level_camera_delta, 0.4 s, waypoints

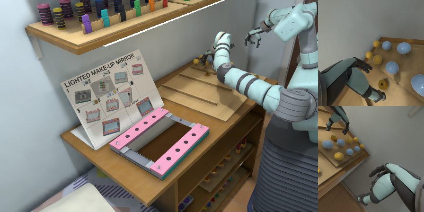R 520 617 1518, -1 100 -1, -79 0 61, 34, tips 15 6 105, 18 73 105, 4 32 88. L 253 682 1404, 0 100 -1, 61 -1 -79, 66, tips 13 0 104, 18 -79 106, 3 -79 105. Base. Camera 754, -3 56 83, 100 5 0

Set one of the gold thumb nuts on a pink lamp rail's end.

R499500499t500500500i500499500m500500500 L497515500501500500499t500500500i500500500m500500500 B500500500
